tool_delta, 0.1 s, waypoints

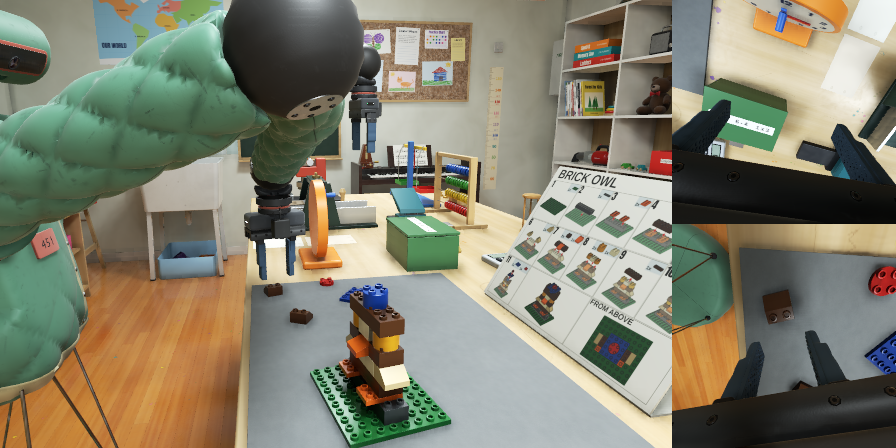R -122 292 873, 0 100 -1, 90 0 44, 46. L 70 65 1206, 0 100 0, -26 0 97, 110. Camera 358, 0 22 98, 100 1 0

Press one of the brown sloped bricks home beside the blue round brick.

R529500508499501499500 L500499500500500500500
